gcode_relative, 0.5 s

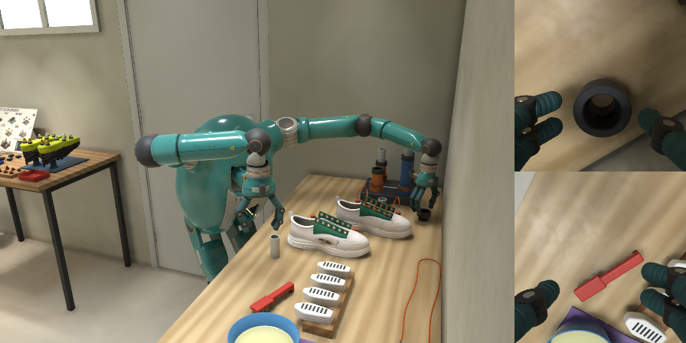R 541 -237 205, 0 1 -100, 39 92 1, 64, tips 0 -41 146, 12 40 147, -12 40 147. L 564 512 54, -1 0 -100, 13 99 0, 59, tips 0 39 146, 12 -38 146, -12 -38 147. Base. Camera 1370 -827 710, -77 54 -32, 58 81 -3

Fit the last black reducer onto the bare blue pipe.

T1 G91 G1 X0.0 Y0.0 Z0.0 A0.0 B0.0 C0.0 S64.7
T2 G91 G1 X0.2 Y-0.3 Z-16.1 A0.0 B0.0 C0.0 S53.2
T2 M100 (thumb) 0.0 -3.8 -0.7
T2 M100 (index) 0.0 4.6 0.0
T2 M100 (middle) 0.0 4.5 0.0
